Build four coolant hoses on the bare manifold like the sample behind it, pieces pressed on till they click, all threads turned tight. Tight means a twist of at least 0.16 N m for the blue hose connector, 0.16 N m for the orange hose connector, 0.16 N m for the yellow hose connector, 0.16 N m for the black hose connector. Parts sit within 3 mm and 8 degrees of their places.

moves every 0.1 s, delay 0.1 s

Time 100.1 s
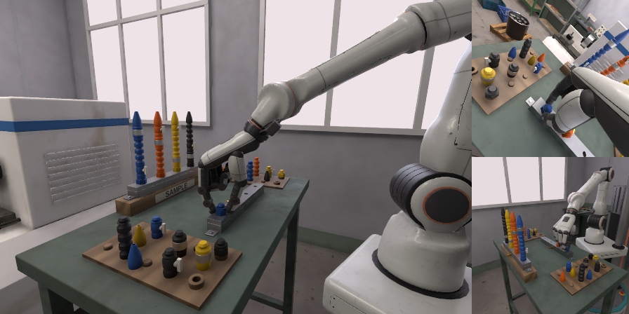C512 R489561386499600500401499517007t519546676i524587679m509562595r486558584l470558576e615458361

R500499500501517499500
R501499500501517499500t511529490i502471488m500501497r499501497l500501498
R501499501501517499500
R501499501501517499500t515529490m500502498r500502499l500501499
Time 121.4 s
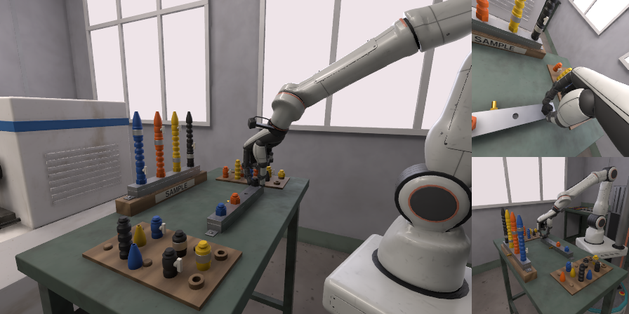C512 R516561439500600501455499589002t508550677i533583678m509563599r486558588l469558579e613458355

Rt514511496i493490496
Rt514513496i494489496
Ri496488496
Rt506501500i497501500
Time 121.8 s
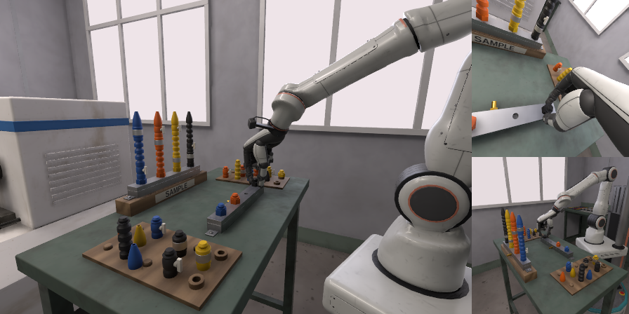C512 R516561439500600501455499589008t516545677i524587678m509563599r486558588l469558579e613458356

R500500500t504499499i499503500
Rt502497499i499505500
Rt498498499i502503499
Rt491500500i508500500
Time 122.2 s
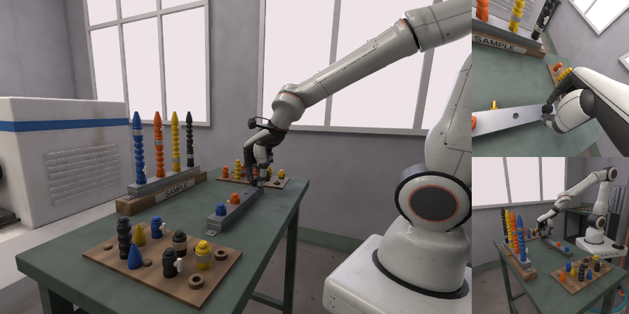C512 R516561439500600501455499589013t520543676i522591678m509563599r486558588l469558579e613458356

Rt485505500i514495500
Rt484509500i515492500
Rt490510500i509492500
Rt500511500i501491499
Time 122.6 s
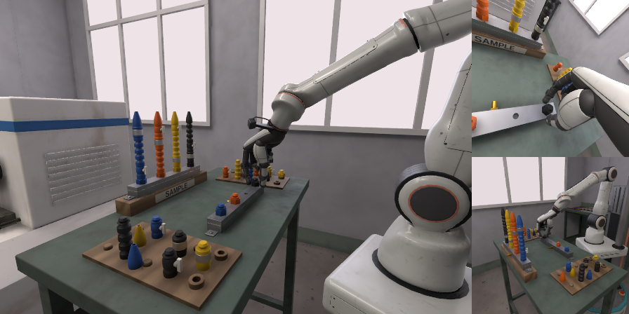C512 R516561439500600501455499589005t504548677i538586678m509563599r486558588l469558579e613458356

Rt508513499i495488497
Rt512513498i494487496
Rt512508499i495492497
Rt512507499
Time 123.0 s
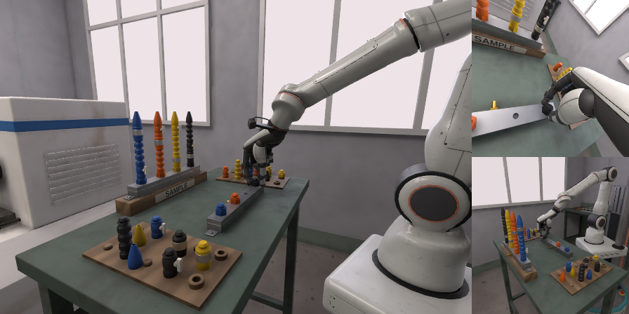C512 R516561439500600501455499589000t504554677i537580677m509563599r486558588l469558579e613458356

Rt513507498i495492497
Rt514508497i494492496
Rt514509497i493492496
Rt515511497i493491496
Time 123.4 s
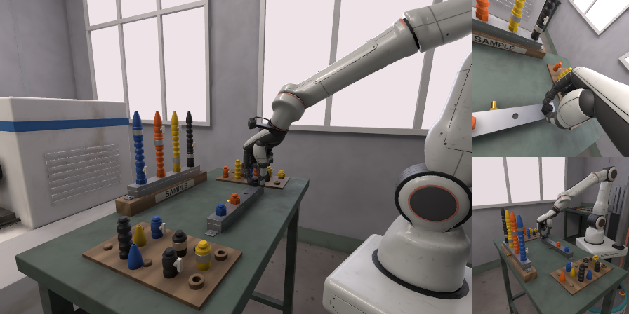C512 R516561439500600501455499589003t509549677i532584678m509563599r486558588l469558579e613458356

Rt514512496i494490496
Rt513514496i495489496
Rt512515495
Rt505500499i497502500
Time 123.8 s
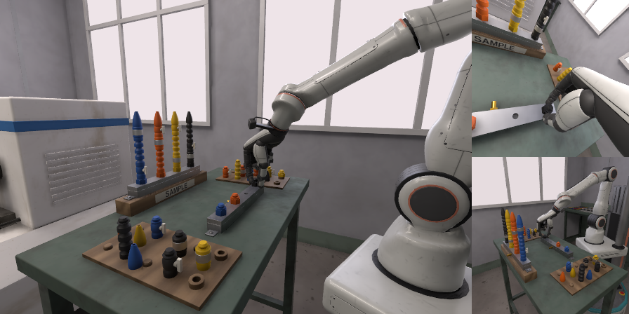C512 R516561439500600501455499589009t517545677i524587678m509563599r486558588l469558579e613458356

Rt503497499i499505500
Rt501497500i501505500
Rt495499500i506502500
Rt487503500i512498500
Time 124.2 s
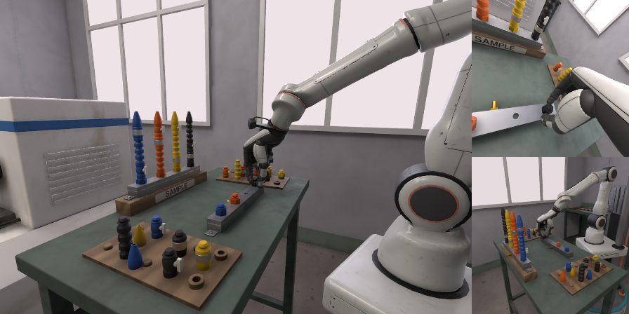C512 R516561439500600501455499589014t520542676i523592678m509563599r486558588l469558579e613458356

Rt483508500i515493500
Rt487510500i512491500
Rt496510499i504491499
Rt506512499i497489498
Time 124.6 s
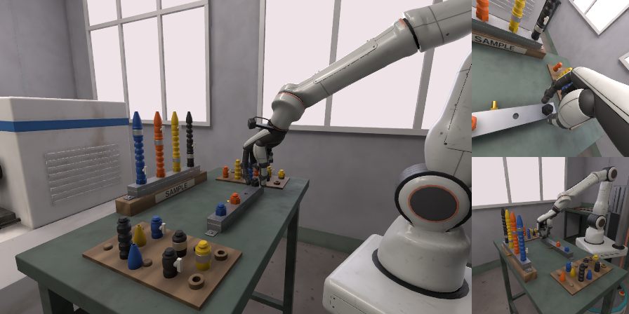C512 R516561439500600501455499589003t502550677i540584678m509563599r486558588l469558579e613458356

Rt511513498i494487496
Rt512508500i494491498
Rt512508499i495492497
Rt513507499i495492497
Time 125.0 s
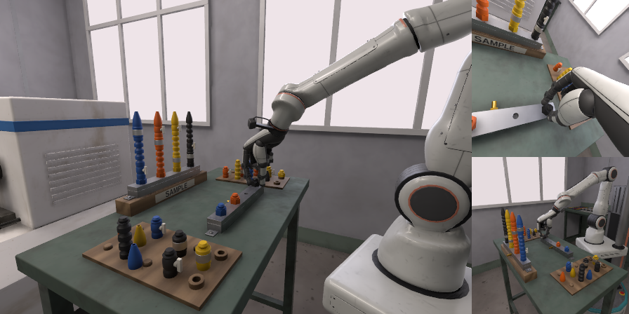C512 R516561439500600501455499589000t505553677i536581678m509563599r486558588l469558579e613458356

Rt513508498i495492496
Rt513509497i493492496
Rt514510496i493491495
Rt514512496i493490496
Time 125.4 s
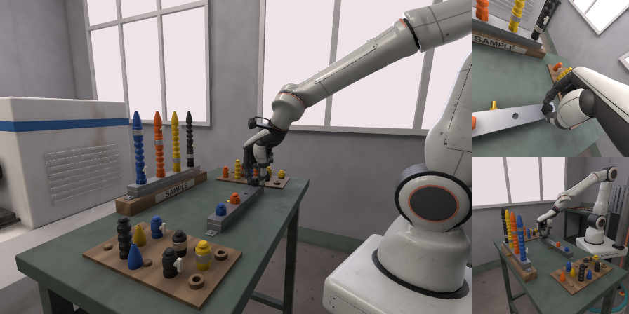C512 R516561439500600501455499589004t510549677i531585678m509563599r486558588l469558579e613458356

Rt514513496i495489496
Ri496488496
Rt506500500i497501500
Rt503498499i498504500
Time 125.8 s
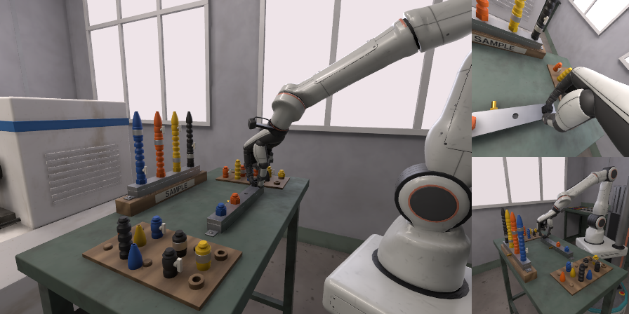C512 R516561439500600501455499589009t518545677i523587678m509563599r486558588l469558579e613458356

Rt502497499i500505500
Rt497498499i504503500
Rt490501500i510500500
Rt484506500i515495500
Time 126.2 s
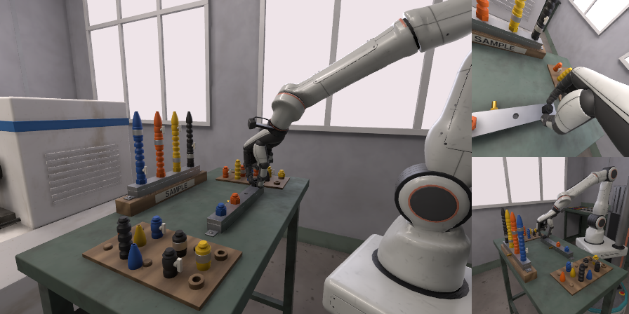C512 R516561439500600501455499589014t518542676i525592678m509563599r486558588l469558579e613458356

Rt485509500i514492500
Rt492510500i507491500
Rt502511499i499490498
Rt509513499i494487497
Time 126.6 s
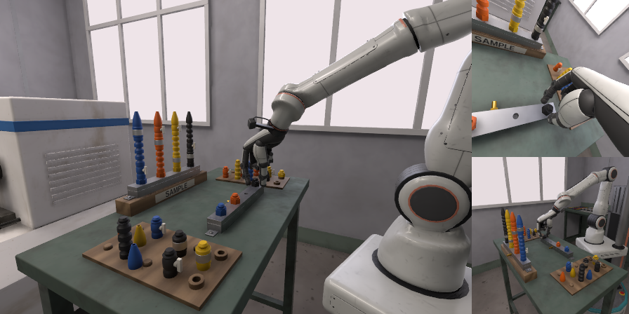C512 R516561439500600501455499589003t502550677i540584678m509563599r486558588l469558579e613458356

Rt511513498i494488496
Rt512508499i495492497
Rt512508499
Rt513508498i494492496
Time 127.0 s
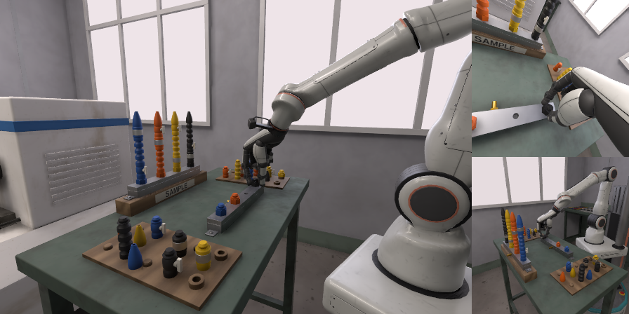C512 R516561439500600501455499589000t505553677i536581678m509563599r486558588l469558579e613458356

Rt514509497i494492496
Rt514509497i493491496
Rt514511496i493490496
Rt514512496i494489496
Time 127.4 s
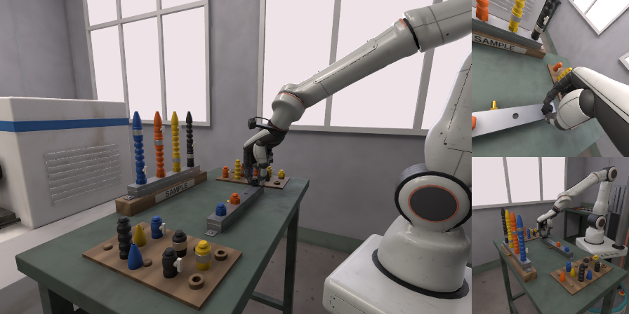C512 R516561439500600501455499589004t510549677i531585678m509563599r486558588l469558579e613458356

Rt513514496i496488496
Ri498488496
Rt505499500i498503500
Rt503497499i499506500
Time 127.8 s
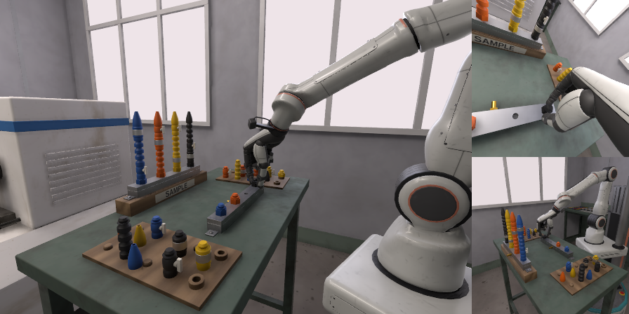C512 R516561439500600501455499589009t518545677i523587678m509563599r486558588l469558579e613458356

Rt500497499i501505500
Rt493500500i507502500
Rt486504500i513496500
Rt483508500i515492500
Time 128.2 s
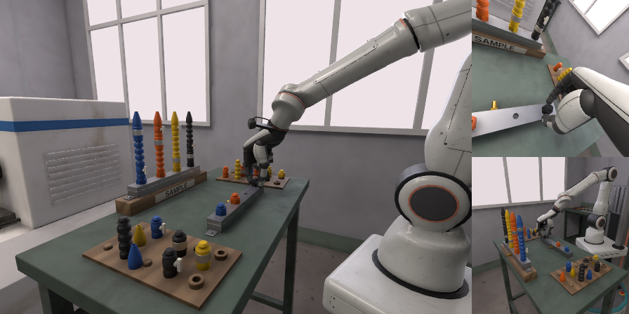C512 R516561439500600501455499589014t516542677i527592678m509563599r486558588l469558579e613458356

Rt489510500i511491500
Rt498511500i502491499
Rt507512499i496488497
Rt511513498i493487496
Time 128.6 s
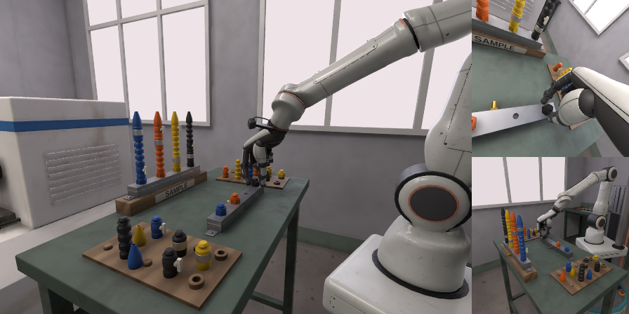C512 R516561439500600501455499589000t503553677i539581678m509563599r486558588l469558579e613458356

Rt512508499i495491497
Rt512507499i495492497
Rt513508499i495492497
Rt513509497i494492496
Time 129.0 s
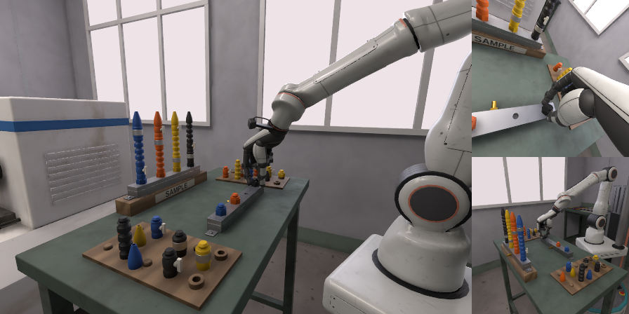C512 R516561439500600501455499589000t506552677i535581678m509563599r486558588l469558579e613458356

Rt514510497i494492496
Rt514511496i493491496
Rt514512496i494490496
Rt513513496i494489496
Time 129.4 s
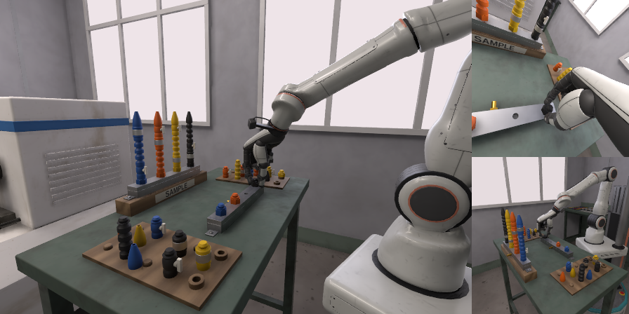C512 R516561439500600501455499589006t512547677i528586678m509563599r486558588l469558579e613458356

Rt512515495
Rt505500499i497502500
Rt503498499i499505500
Rt501497500i500505500
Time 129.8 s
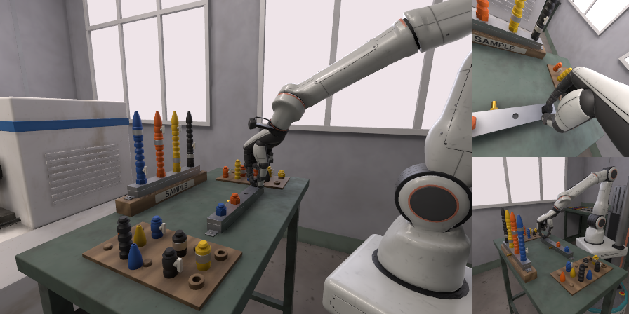C512 R516561439500600501455499589010t519544677i522588678m509563599r486558588l469558579e613458356

Rt496499500i505503500
Rt489502500i511499500
Rt484507500i515494500
Rt485509500i513492500
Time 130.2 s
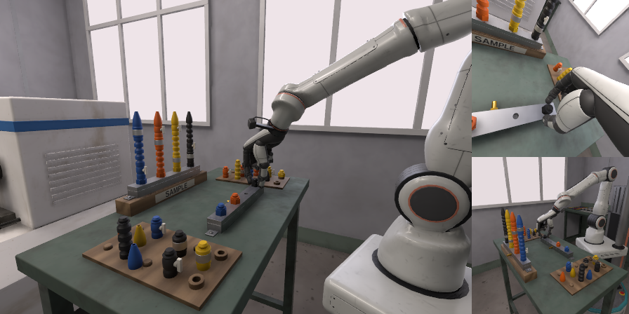C512 R516561439500600501455499589013t512543677i530591678m509563599r486558588l469558579e613458356

Rt494510499i506491499
Rt504512499i498489498
Rt511513498i494487496
Rt512508500i494491498
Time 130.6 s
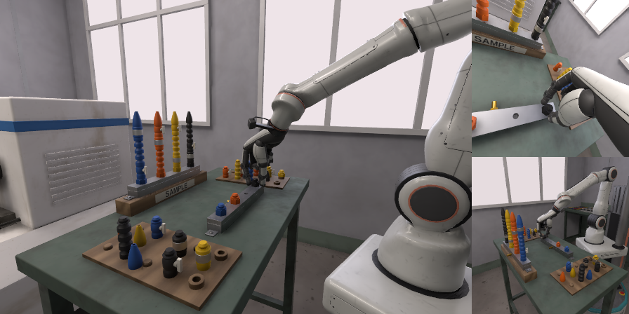C512 R516561439500600501455499589000t504554676i538580677m509563599r486558588l469558579e613458356

Rt512508499
Rt512507499i495492497
Rt513508498i495492496
Rt513509497i494492496
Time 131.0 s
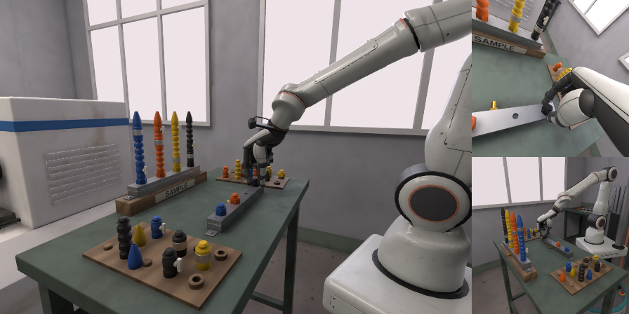C512 R516561439500600501455499589000t507551677i535582678m509563599r486558588l469558579e613458356

Rt514510497i493491496
Rt514511496i493490496
Rt514513496i494489496
Ri496488496
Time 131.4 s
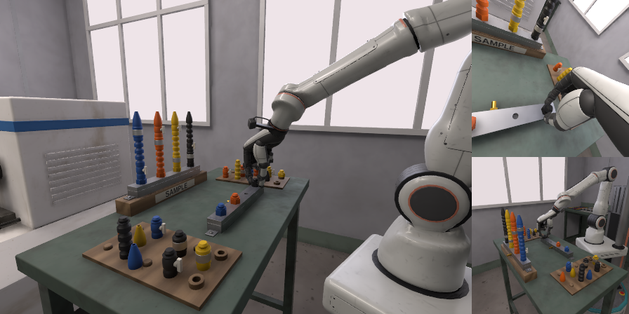C512 R516561439500600501455499589006t513547677i528586678m509563599r486558588l469558579e613458356

Rt506501500i497501500
Rt504499499i498504500
Rt502497499i499505500
Rt498498499i502503499
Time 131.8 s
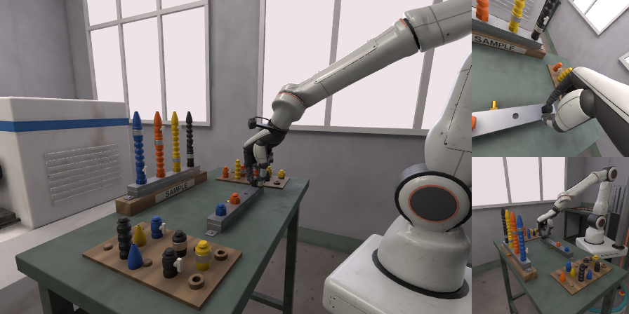C512 R516561439500600501455499589011t520544677i522590678m509563599r486558588l469558579e613458356

Rt492500500i509501500
Rt485505500i514496500
R501500500t484509500i515492500
Rt490510500i509491500
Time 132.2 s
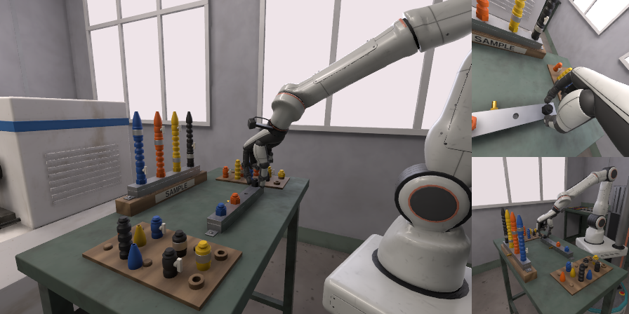C512 R516561439500600501455499589011t509544677i534589678m509563599r486558588l469558579e613458356

Rt500511500i501490499
Rt509512499i495488497
Rt511513498i493487496
Rt512508499i495491497
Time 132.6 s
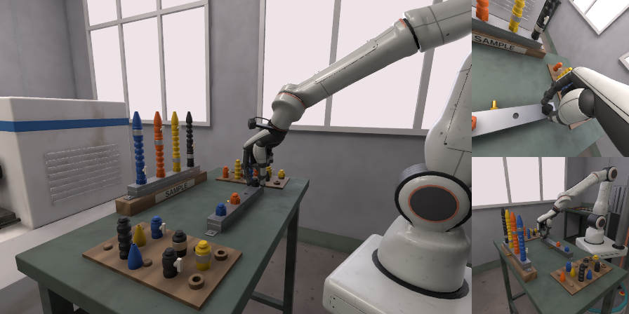C512 R516561439500600501455499589000t504554677i538581678m509563599r486558588l469558579e613458356

Rt512507499i494491497
Rt513507498i494491496
R500500500500500499500t513508498i493491496
Rt514510497i493490495
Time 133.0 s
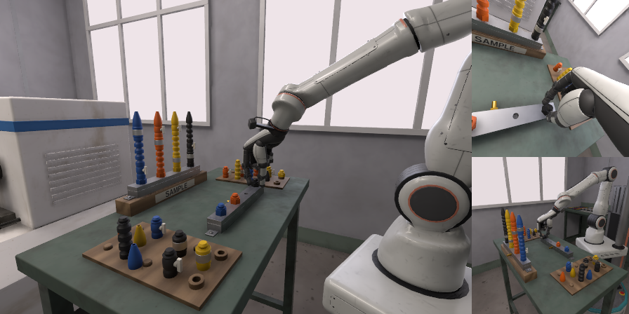C512 R516561439500600501455499589001t507551677i534584679m509563599r486558588l469558579e613458355

Rt515511496i493489495
Rt516512496i493489495
Ri494488496
Rt513515496
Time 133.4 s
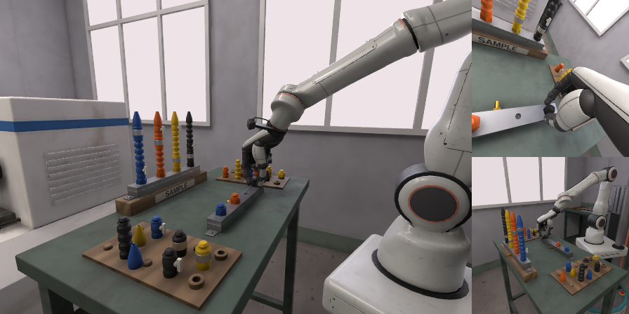C512 R514562438499600501454499589007t513546676i528587678m509563599r486558588l469558579e612458356

Rt509512497i496490497
Rt508503499i496499499
Rt508497500i496506499
Rt508497500
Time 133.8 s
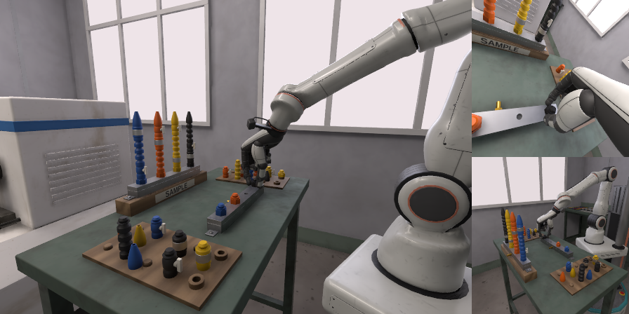C512 R514562438499600501453499588010t514544676i525588678m509563599r486558588l469558579e612458356

hold
hold
hold
hold
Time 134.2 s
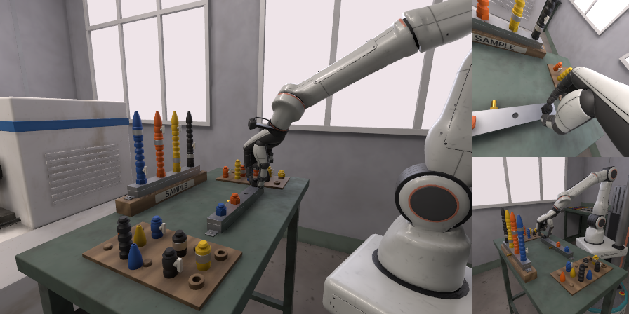C512 R516562439500600501455499589014t520542676i522592677m509563599r486558588l469558579e613458356

Rm500500502r500500501l500500501
Rt501499500i499500501m500500503r500500503l501498504
Rl501498504
Rt501504500i499498500m500499505r500499504l501498504
Ri500495500
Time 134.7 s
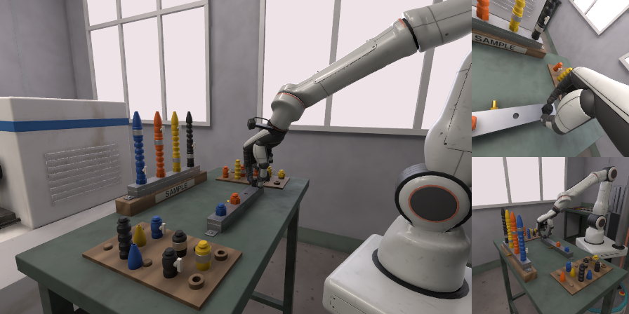C512 R516561439500600501455499589015t521542676i522592678m509563601r486558590l469557582e612458356

Rt500501500
Rt500499500i500495500r500500501
Ri501493500
hold
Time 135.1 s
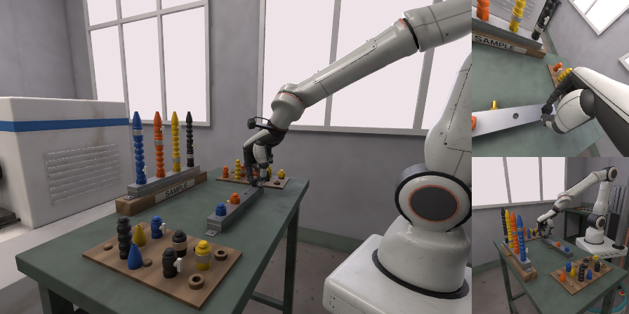C512 R515561439500600501455499589012t521542677i522590679m509562605r486557593l470556585e613458356

Rt501504499i501495498
Rt501509498i501492497m500500497r500501497l501500497
Rt502513497i502488496m500499495r500500496
Rt502513497i502487496r500500496l501501496
Ri502486496m500500495r500500496l501501496
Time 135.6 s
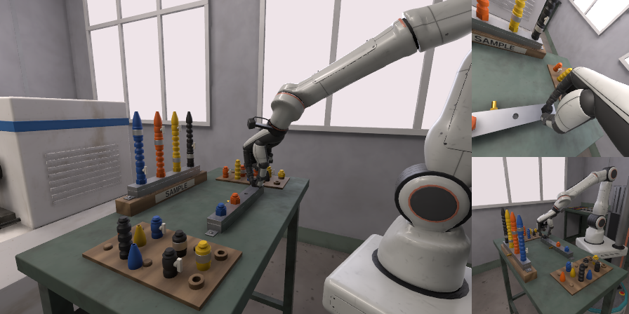C512 R515561439500600501455499589009t521544676i522587678m509562602r486557591l470556582e612458356

Rm500500495r500500496
Rr500501496l501501497
Ri502487496m500500496r500501496l500501497
Rm500500496r500501496l500501497
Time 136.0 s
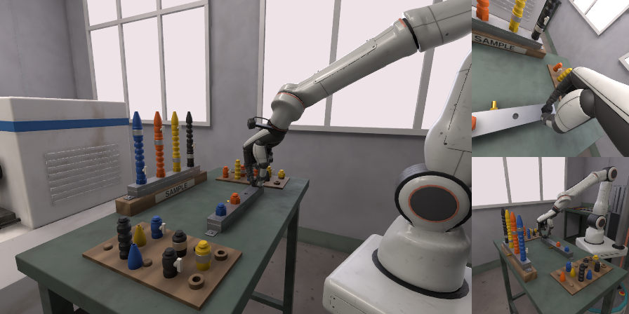C512 R515561439500600501455499589009t521544676i522587678m509562597r486558586l470557578e612458356

hold
Rm500500496r499501496l500501497
hold
Rt501511497m500501497r499501497l500501497
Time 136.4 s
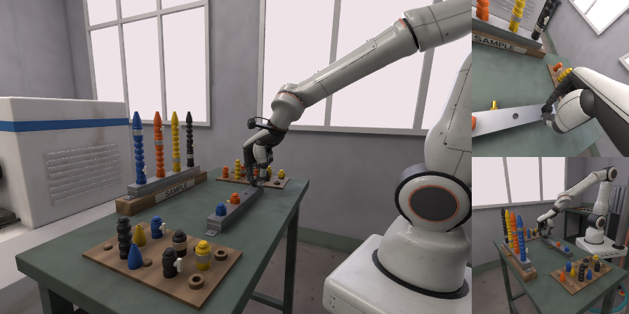C512 R516561439500600501455499589009t521545676i522587678m510562592r486558582l469559574e612458356

Rm500502498r500502498
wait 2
Rt501509498i501491498m500499502r500499501l500500501
Rt500497500i500503500m500499503r500498503l500499502
Rt499495500i501505500m500499504r500498504l501499503
Rt493497500i506503500m500500504r500499504l501499503
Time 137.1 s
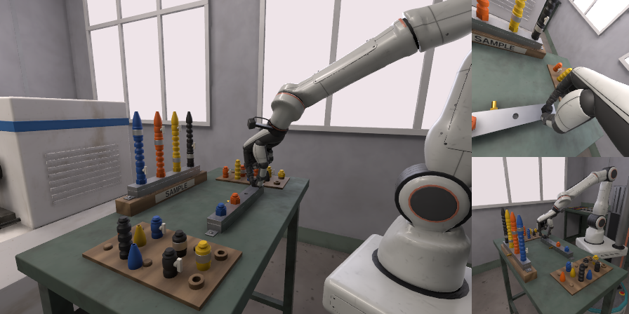C512 R516561439500600501455499589010t521544676i522588678m510563591r486559580l469559573e613458356

Rt487501500i513498500m500500504r500500503l501500503
Rt483507500i516493500r500500502
Rt487509500i512491500m500500502r500500502l500500502
Rt496510500i504491499m500500502
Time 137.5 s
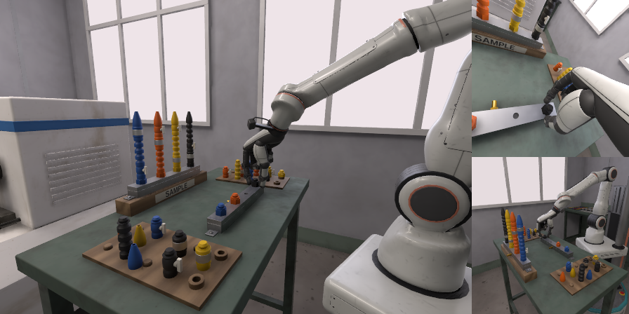C512 R516562439501600501455499589010t508544676i535588678m510563596r486558585l469558577e612458356

Rt505512499i496489497r500500502
Rt510513498i493487496m500500502l501500501
Rt512508499i494490497
Rt512508499i495491497
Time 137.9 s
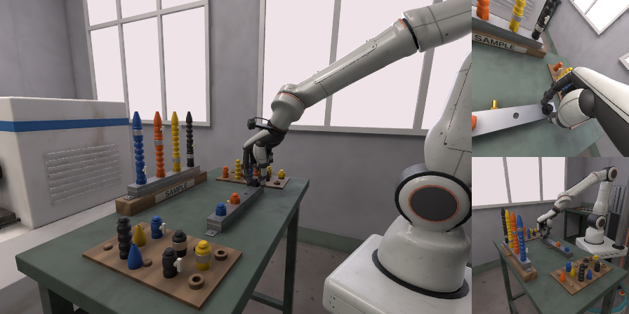C512 R516562439501600501455499589000t504552676i538580678m510563598r486558587l469558578e612458356

Rt513508499i495491497
Rt513509498i494491496r500500501
Rt513509497i492491496m500500501l500499501
Rt514510496i492490495
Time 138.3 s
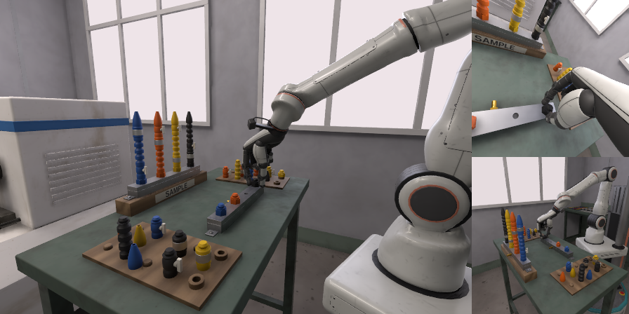C512 R516561439500600501455499589003t509549677i535583679m510563599r486558587l470558579e612458356

Rt514511496i492488495
Rt513513496i493488496
Rt513514496
Rt510513496i497488496
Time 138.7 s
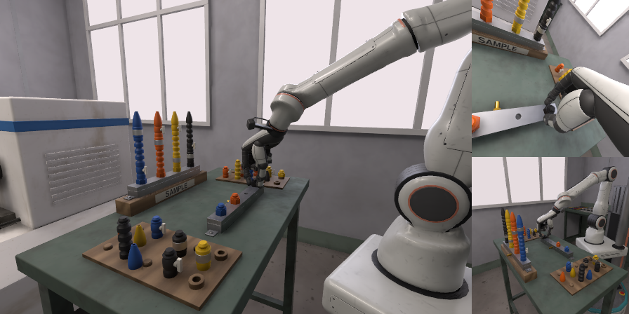C512 R514562438500600501454499589008t513545676i527586679m510563600r486558588l469557579e612458356

Rt510506498i497495498
Rt510498499i496504499
Rt509496500i495507500
hold
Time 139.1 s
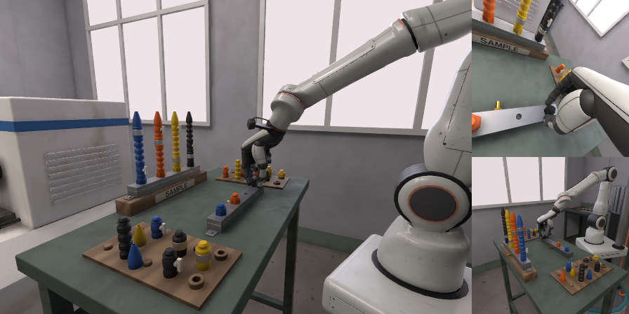C512 R514562439500600501453499588012t517542676i524589679m510563600r486558588l469557579e612458356

Ri499499499
Rt499500500i500497499
Ri501498499
Rt500501500i500501500m500500501
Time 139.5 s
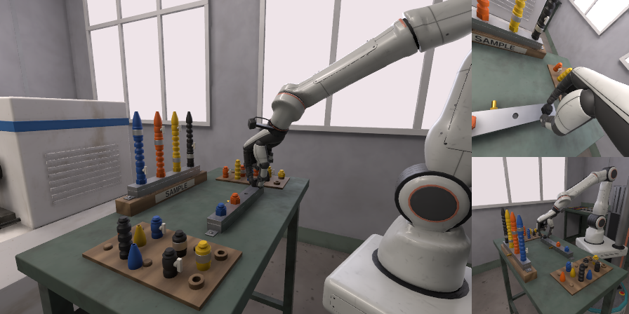C512 R516561439500600501455499589017t522540676i521593678m510563600r486558588l469557579e613458356

Rt500500501i499500500m499500503r500500503l500500502
Rt500500501i499500500l501498504
Ri500498500m499499505r499499505l501498505
Rt500505500i500495500
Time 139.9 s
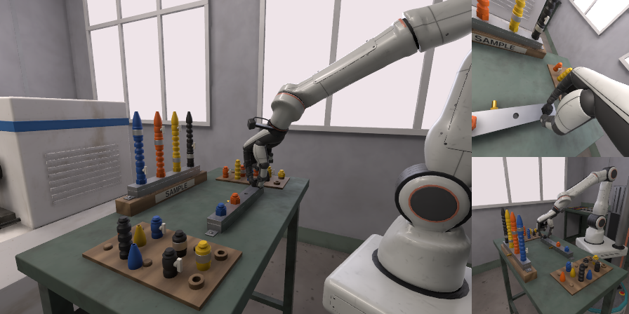C512 R516561439500600501455499589016t521540677i521593678m509562602r486558590l469557581e613458356

Rt500506500
R501500500i500494500r500500501
Rt501500500i501493500
Rt501503499i501497499
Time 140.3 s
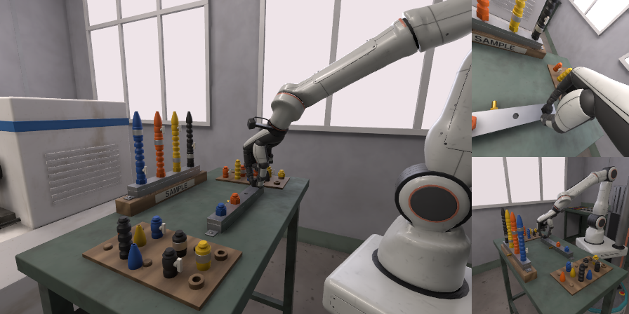C512 R516561439500600501455499589012t521542677i521590679m509561605r486557594l470555585e613458356

Rt502513497i502488496m500500498r500500498l500501498
Rt502525493i503478492m500499495r500500496l501500496
R501501500499501500500t504534488i505469488r500500496l501501496
R501501500499509500500m500500495r500500496l501501496
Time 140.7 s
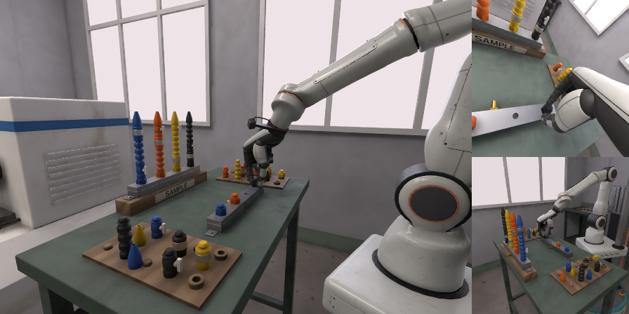C512 R516561439500600501455499589009t519544677i522588678m509561603r486557591l470556582e613458356

R501501500500518500500t507533488i506469488m500500495r500500496l501501496
R500500500500522500500t507531489r500501496
R500500500500522500500m500500496r500501496l500501497
R499500500500520499500m500500496r500501496l500501497
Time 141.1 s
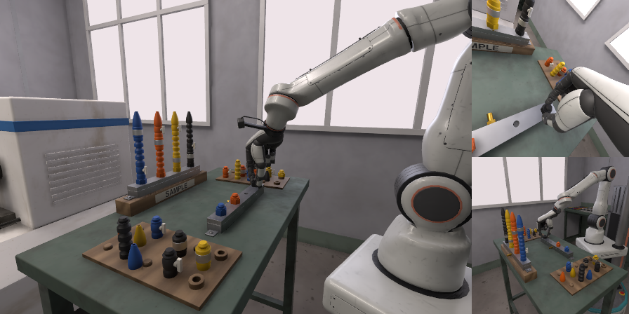C512 R516561439500600501479499598006t518546676i527586678m509561597r486557586l470557578e611457358

R499500499500519499500t509531489m500500496r500501496l500501497
R499500500500518499500m500500496r500501496l500501497
R499500500500518500500
R499500500499517500500t510531489m500501497r499502498l500501498
